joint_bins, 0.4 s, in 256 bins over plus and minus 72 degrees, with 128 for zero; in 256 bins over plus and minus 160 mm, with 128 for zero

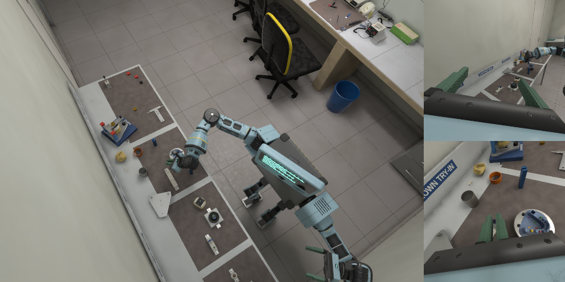R joints 141 59 -111 102 -130 90 98, 606 -470 960, 44 -61 -65, -81 -59 1, 8. L joints 33 73 65 118 -51 70 -26, 346 386 1272, 67 -74 -7, -71 -62 -33, 110. Torso joints 343. Base. Camera 779 183 2513, -28 -36 -89, -84 54 4

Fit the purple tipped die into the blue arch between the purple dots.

133 156 129 145 123 106 98 16 128 128 128 128 128 128 128 255 128 128 128 128
